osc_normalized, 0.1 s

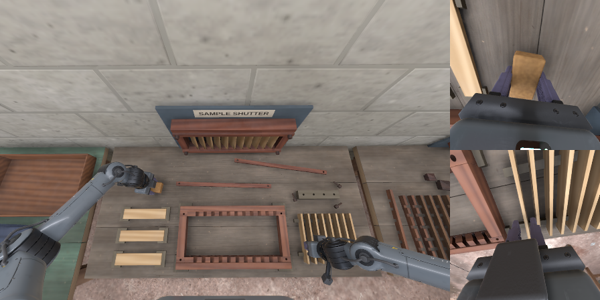R 119 -356 89, 0 0 -100, 0 -100 0, 23. L 375 360 30, 0 0 -100, 99 -12 0, 50. Base. Head 0 69. Camera 216 0 942, 36 0 -93, 0 -100 0

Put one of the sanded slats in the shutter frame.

[0.000, 0.000, 0.000, 0.000, 0.000, 0.000, 0.51, 0.001, 0.001, -0.020, 0.000, 0.000, 0.000, 0.13, 0.000, 0.000, 0.000, 0.000, 0.000]
